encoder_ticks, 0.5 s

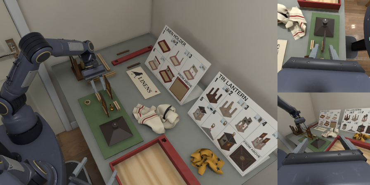R joints 70 -4 0 136 63 85 32, 302 -289 1081, 75 63 -18, 64 -77 -5, 110. L joints -38 47 -68 99 60 79 42, 467 149 973, 0 -60 -80, -100 0 -1, 36. Torso joints 516. Base. Camera 278 -626 1860, 31 57 -76, 88 -48 0
2839,2003,2046,3594,2769,3021,2415,110,1618,2587,1279,3177,2726,2947,2530,36,516,0,0,2048

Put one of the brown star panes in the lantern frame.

2839,2003,2046,3594,2769,3020,2415,110,1625,2611,1305,3182,2747,2928,2526,36,516,0,0,2048
